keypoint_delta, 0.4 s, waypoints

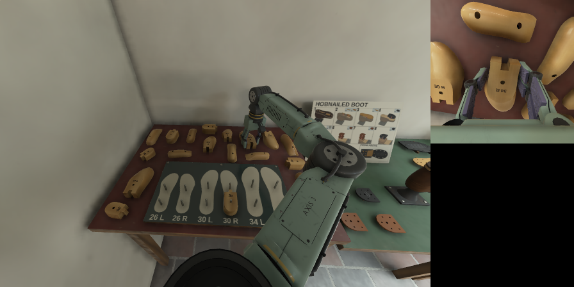R 180 485 572, 0 100 -1, -98 0 -21, 58. Base. Camera 1351, 0 65 76, 100 0 0

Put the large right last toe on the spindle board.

R505446474491499497510499503 B500500500
